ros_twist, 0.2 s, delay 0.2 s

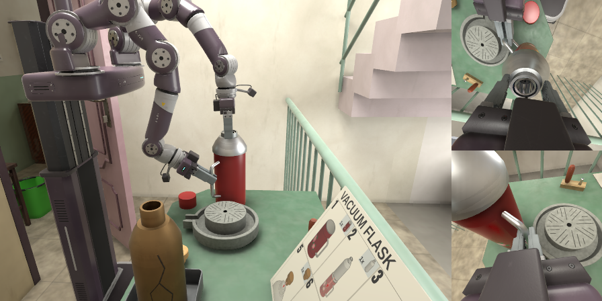R 427 -147 132, 81 9 -57, 11 -99 0, 11. L 483 -68 274, 2 0 -100, -6 100 0, 70. Base. Camera 520 -1014 539, -5 94 -33, 100 4 -2

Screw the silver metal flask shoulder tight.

right_twist: {linear: {x: 0.000, y: 0.000, z: 0.000}, angular: {x: 0.00, y: 0.00, z: 0.00}}
right_gripper: {position: 0.000}
left_twist: {linear: {x: 0.004, y: -0.001, z: 0.000}, angular: {x: 0.00, y: 0.01, z: 1.97}}
left_gripper: {position: 0.070}
cmd_vel: {linear: {x: 0.000, y: 0.000}, angular: {z: 0.00}}
